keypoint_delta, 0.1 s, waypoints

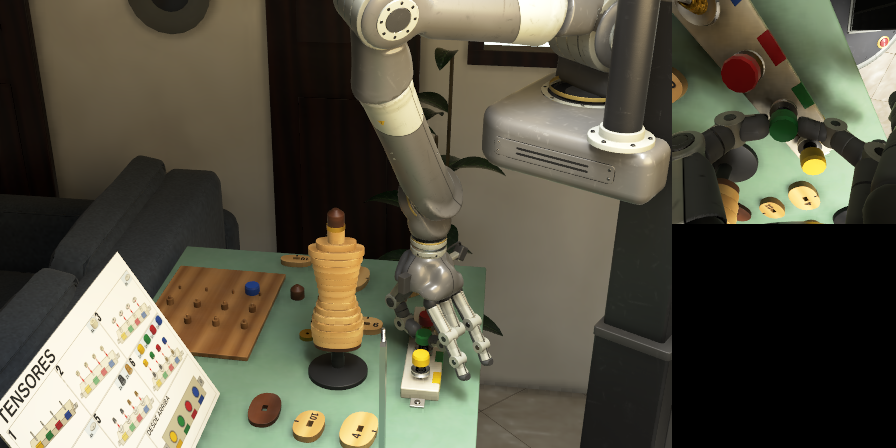R 142 926 1378, -1 100 0, 69 0 -73, 23, tips 0 -25 157, 30 111 168, 0 21 159, -30 112 167. Base. Camera 981, -1 45 89, 100 1 0

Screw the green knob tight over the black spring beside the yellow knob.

R500499501522500495481500503t500504499i500487507m500494498r500487508 B499500500
